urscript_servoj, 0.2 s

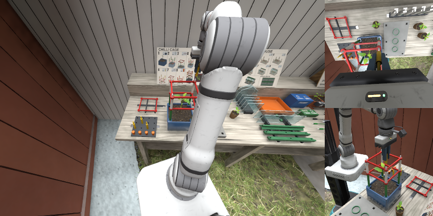R joints 30 14 84 0 82 -12, 497 -254 413, -1 1 -100, -32 -95 -1, 14. Torso joints 465. Base. Head -18 48. Camera -1 126 735, 64 -21 -74, -31 -95 0
servoj([0.5278, 0.2502, 1.4691, 0.0034, 1.4327, -0.2012])
rq_move(223)
set_torso([0.465])
set_base([0.000, 0.000, 0.0000])
set_head([-0.3130, 0.8366])

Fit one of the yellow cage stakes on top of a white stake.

servoj([0.5258, 0.2524, 1.5071, 0.0036, 1.3920, -0.1991])
rq_move(255)
set_head([-0.3106, 0.8374])
